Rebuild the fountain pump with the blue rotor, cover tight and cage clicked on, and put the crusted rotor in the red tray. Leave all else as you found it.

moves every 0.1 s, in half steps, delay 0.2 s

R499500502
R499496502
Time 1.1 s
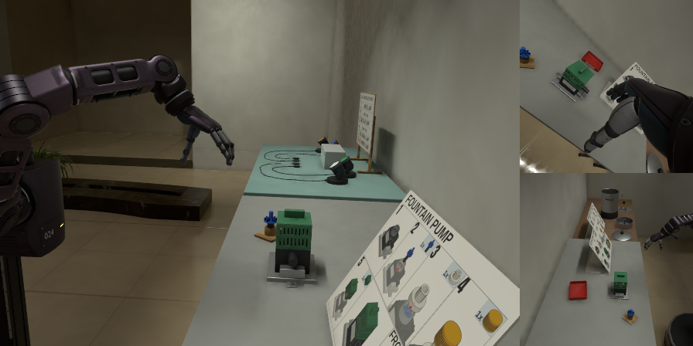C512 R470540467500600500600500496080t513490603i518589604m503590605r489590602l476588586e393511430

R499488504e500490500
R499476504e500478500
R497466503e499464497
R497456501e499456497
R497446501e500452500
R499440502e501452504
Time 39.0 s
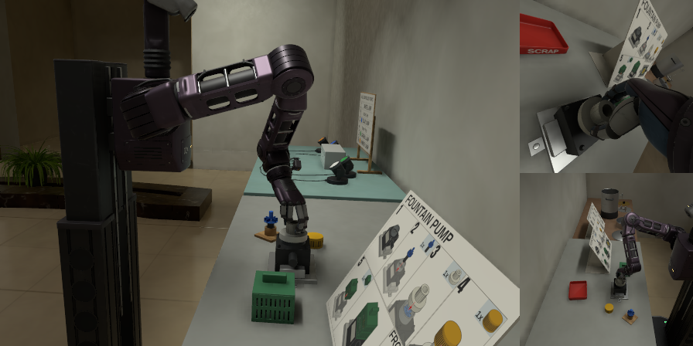C512 R521585490500600500546500411042t513511605i520566606m505566605r492534555l482533550e512493466

Rt500504500i500493500m500495500
Rt499504500i500498500m501500500
Rt499505500i499500499
Rt500505500m500501500
Rt500506500
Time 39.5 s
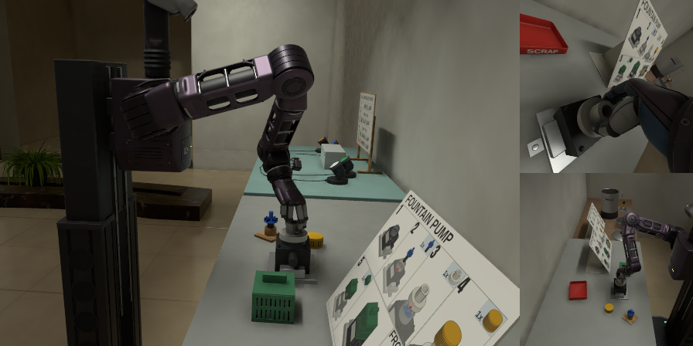C512 R521585490500600500546500411034t512517605i520563606m505564605r492534555l482533550e512493466

Rt500504499i500496499m500497499
Rt501511497i499491499m500493498r500500498l500500499
Rt502518495i499488498m500489497l501500498
R499498502500496500500t502520494i499488498m500489497r500500497
R499498502500484500500t502521494i499488498l501500498
R499498502500462500500r500500498l500500498
R499498502500428500500r500500498l500500498
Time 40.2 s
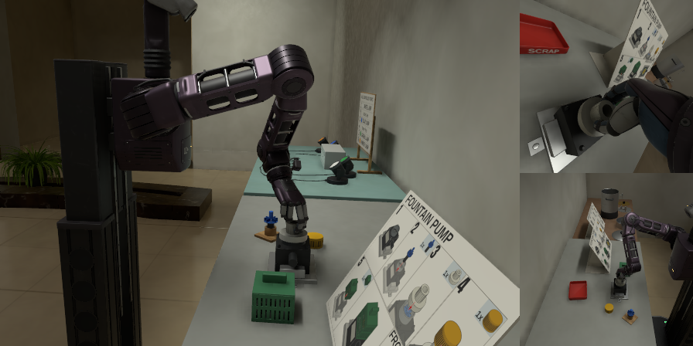C512 R521585490500600500550500413030t513520604i520562605m505562605r492534553l483533548e512492466

R499498502500400500500r500500498l500500498e492490451
R499498502500382500500e489506414
R499498502501380498500r500500498l500501498e482510392
R499498502501380498500e470522367
R499496504500380500500e451536348
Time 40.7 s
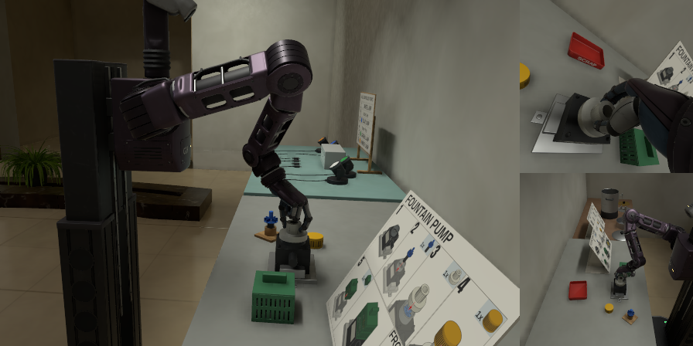C512 R521585490499600500596501474030t512519605i520561606m505562605r492534550l482533545e510492452

R499496504500378500500r500501498l500501499e437544345
R499498502501378498500e433534375
R499498502501378498500e446510418
R499498504501386498500e472480471
R500496506501418498500e494468504
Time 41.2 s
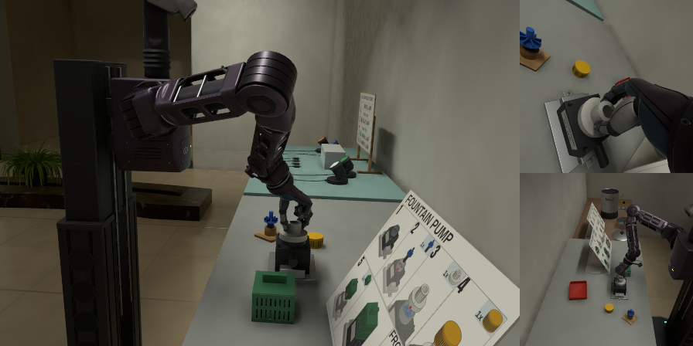C512 R521585490499600499574501567029t512519605i520561606m505562605r492535548l482535543e498499422

R501496504500448500500r499501499e502476513
R498496506500468500500e502490507
R498496506500472500500e502496505
R499498504500472500500e503498503
R500498506500474500500e499508496
